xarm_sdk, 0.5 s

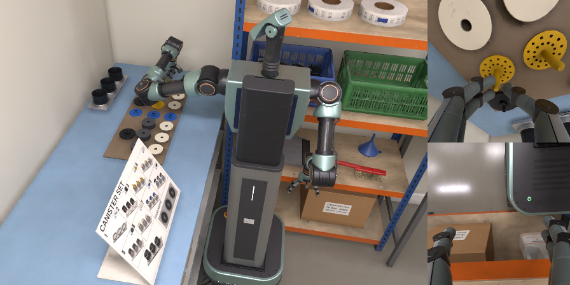R 149 -260 527, 0 0 -100, 0 100 0, 126, tips 0 -75 146, 12 74 147, -12 74 147. L 463 540 911, 14 27 -95, -88 47 0, 10, tips 0 14 145, 12 -12 147, -12 -13 147. Base. Camera -1305 20 2070, 75 10 -66, 17 -99 3
right.set_servo_cartesian([149.2, -259.7, 527.2, 179.9, 0.3, 180.0])
right.set_gripper_position(850)
right.move_thumb(0.0, -74.9, 145.6)
right.move_index(11.5, 73.6, 146.7)
right.move_middle(-11.5, 73.6, 146.7)
left.set_servo_cartesian([462.7, 540.2, 910.6, 179.8, 18.0, -117.8])
left.set_gripper_position(66)
left.move_thumb(0.0, 14.3, 145.5)
left.move_index(11.5, -12.3, 147.0)
left.move_middle(-11.5, -12.8, 146.9)
base.move(0.0, 0.0, 0.0)

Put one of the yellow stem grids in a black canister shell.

right.set_servo_cartesian([149.3, -259.6, 527.1, 179.8, 0.4, 180.0])
left.set_servo_cartesian([463.0, 539.9, 906.0, 179.9, 18.0, -117.8])
left.set_gripper_position(0)
left.move_thumb(0.0, 9.3, 145.4)
left.move_index(11.5, -7.3, 146.2)
left.move_middle(-11.5, -8.1, 146.2)
base.move(-0.1, -0.1, 0.0)
